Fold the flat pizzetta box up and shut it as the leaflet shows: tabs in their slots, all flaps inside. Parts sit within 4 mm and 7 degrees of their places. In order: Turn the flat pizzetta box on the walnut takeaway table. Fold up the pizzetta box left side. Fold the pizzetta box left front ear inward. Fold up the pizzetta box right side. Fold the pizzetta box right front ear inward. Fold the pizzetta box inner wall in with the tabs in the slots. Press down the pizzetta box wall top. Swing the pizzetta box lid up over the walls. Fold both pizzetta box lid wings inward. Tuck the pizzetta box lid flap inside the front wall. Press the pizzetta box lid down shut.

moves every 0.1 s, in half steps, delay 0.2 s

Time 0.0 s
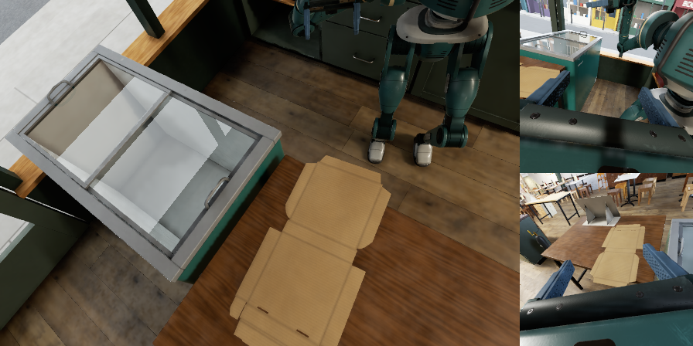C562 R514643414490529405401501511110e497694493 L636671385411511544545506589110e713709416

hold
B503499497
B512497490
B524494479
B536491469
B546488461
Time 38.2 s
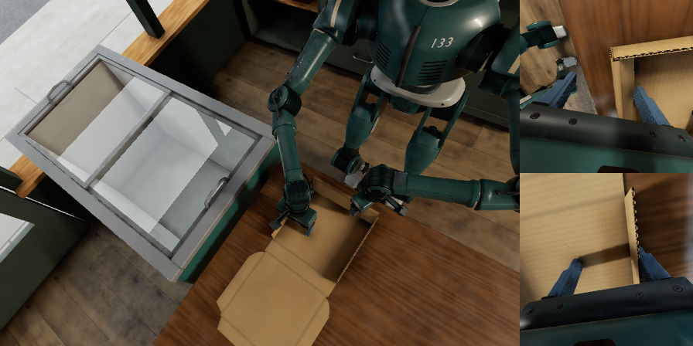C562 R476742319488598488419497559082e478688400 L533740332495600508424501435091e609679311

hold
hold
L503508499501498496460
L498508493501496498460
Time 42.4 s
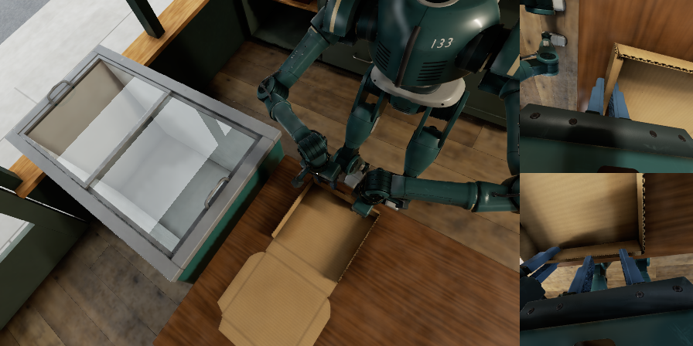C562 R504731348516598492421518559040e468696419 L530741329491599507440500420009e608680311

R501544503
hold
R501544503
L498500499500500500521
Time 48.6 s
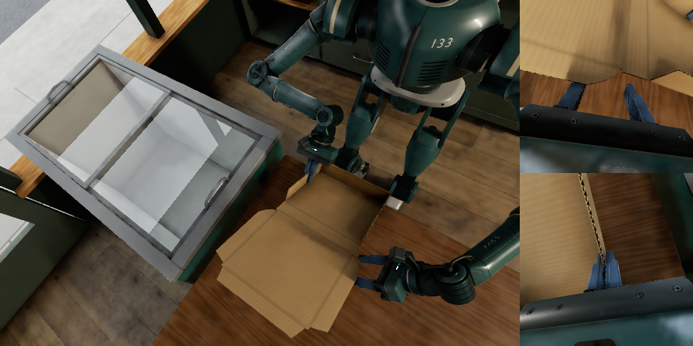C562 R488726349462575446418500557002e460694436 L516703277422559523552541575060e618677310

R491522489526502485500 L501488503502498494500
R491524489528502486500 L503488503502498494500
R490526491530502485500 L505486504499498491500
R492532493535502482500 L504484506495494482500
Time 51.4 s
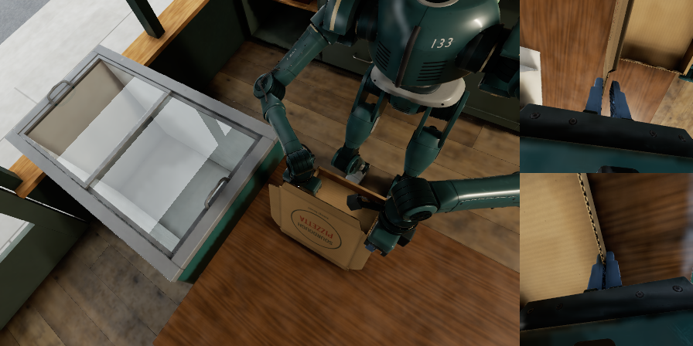C562 R484741344496600494418500558002e466692419 L525686288478596486556524579004e610648308

hold
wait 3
L499500497
hold
hold
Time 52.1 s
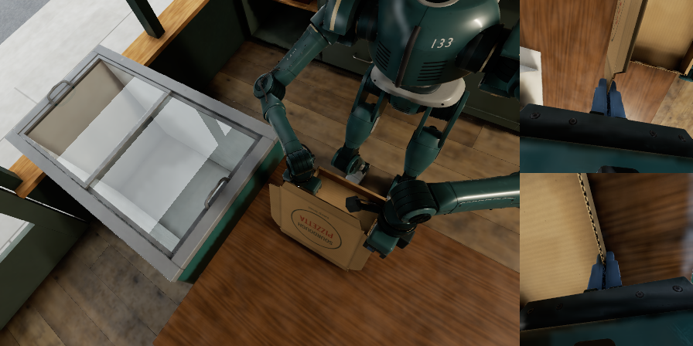C562 R484741344496600494418500558002e466692419 L525686288478597487556524579002e609648308

hold
R499502502503500497538
R499500502
R499498502
R500488500502494501500
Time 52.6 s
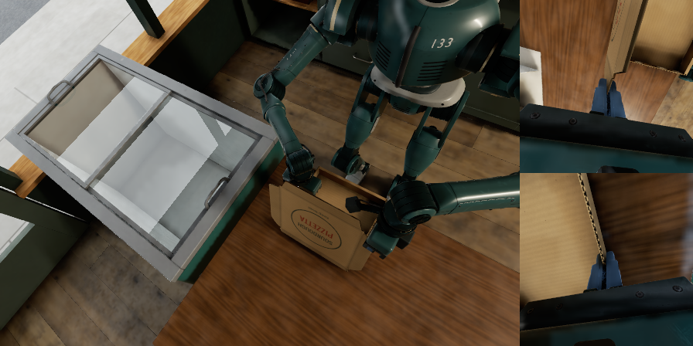C562 R484741344497600495418500558012e466692419 L525686287478597487556524579002e609648308

R501454498499472504500
R496418499497448510500
R482402503494430511500
R468406509496424511500
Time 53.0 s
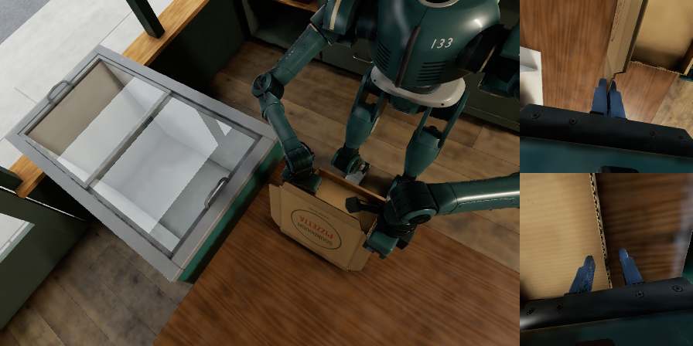C562 R483731344495600493409498540040e464687418 L525686287478597487556524579002e609648308

R454410512496420513500 L498500499
R450414513494420513500
R447412514494418513500
R448412511496418513500
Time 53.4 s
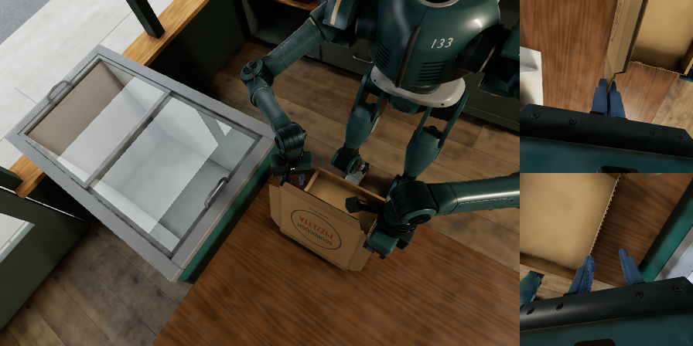C562 R475712346491599485402489484040e457676423 L525686287478597486556524579002e609648308

R450420486496426513500
R450430459496436511500 L500500500500500500500
R454436441497444510500
R460440437496450507500
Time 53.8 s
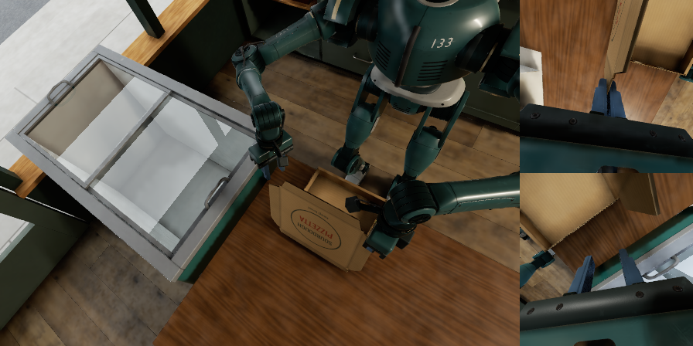C562 R464694343492597477426479436040e455666425 L525686287478596486556524579002e609648308

R489462448496468505500
R521486462
R536500472
R536500474
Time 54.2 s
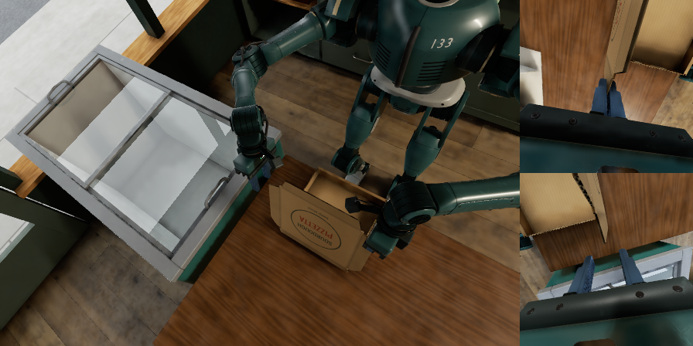C562 R461686333495597474444476421040e458661416 L525686287478597487556524579002e609648308

R522502484
hold
hold
R502500501
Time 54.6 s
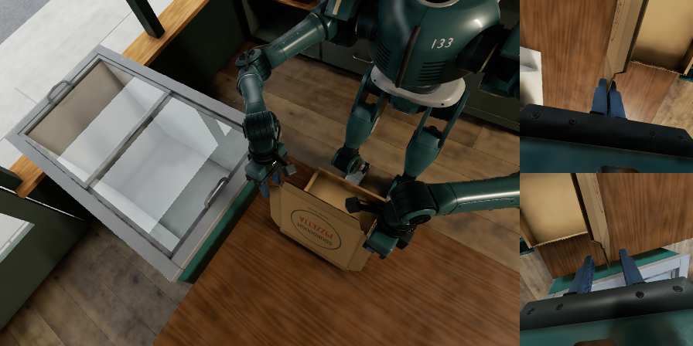C562 R466686329495596474444476421040e460660413 L525686287478597487556524579002e609648308

hold
R500500500500500500460
hold
hold
hold
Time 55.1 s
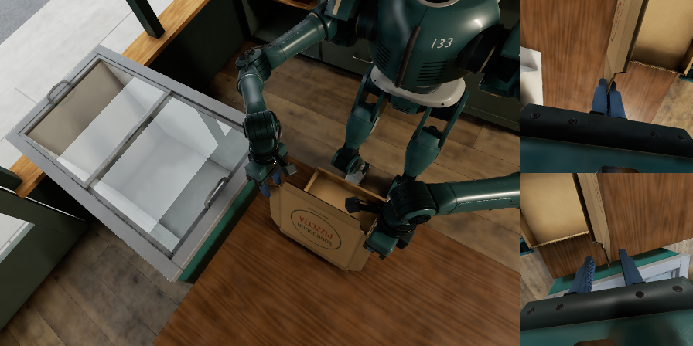C562 R466686329495596474444475421030e460660413 L525686287478597487556524579002e609648308

hold
hold
hold
hold
